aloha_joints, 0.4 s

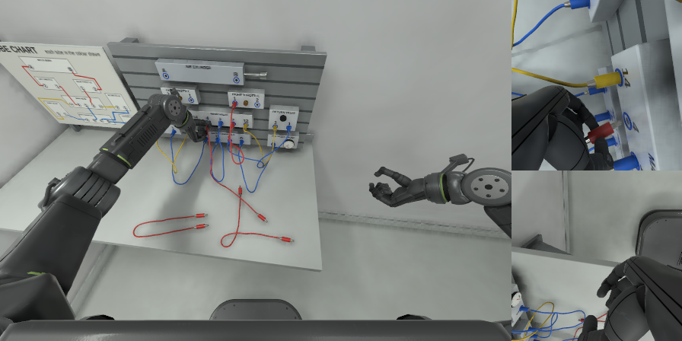R joints -29 66 27 123 97 -61 150, 427 -304 200, 66 74 -15, -20 -2 -98, 15, tips 14 20 91, 14 58 92, 5 37 62, -9 34 55, -18 33 50. L joints 60 29 -50 62 66 -68 132, 696 167 142, 47 -77 -43, 0 -49 87, 3, tips 15 -28 90, 15 -48 91, 6 -38 53, -9 -36 47, -18 -35 43. Torso joints 710. Base. Head 0 52. Camera 129 -1 613, 62 0 -78, 0 -100 0
[1.044, 0.499, -0.881, 1.076, 1.146, -1.193, 2.307, 0.04, 0.015, -0.028, 0.090, 0.015, -0.048, 0.091, 0.006, -0.038, 0.053, -0.009, -0.036, 0.047, -0.018, -0.035, 0.043, -0.513, 1.152, 0.466, 2.140, 1.700, -1.060, 2.618, 0.18, 0.014, 0.020, 0.091, 0.014, 0.058, 0.092, 0.005, 0.037, 0.062, -0.009, 0.034, 0.055, -0.018, 0.033, 0.050, 0.710, 0.000, 0.000, 0.000, -0.001, 0.900]

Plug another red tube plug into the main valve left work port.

[1.057, 0.483, -0.881, 1.045, 1.148, -1.202, 2.306, 0.00, 0.016, -0.033, 0.088, 0.017, -0.043, 0.088, 0.006, -0.038, 0.053, -0.009, -0.036, 0.047, -0.018, -0.035, 0.043, -0.514, 1.152, 0.467, 2.140, 1.700, -1.060, 2.617, 0.18, 0.014, 0.020, 0.091, 0.015, 0.058, 0.092, 0.005, 0.036, 0.062, -0.009, 0.034, 0.056, -0.018, 0.033, 0.050, 0.710, 0.000, 0.000, 0.000, -0.002, 0.897]
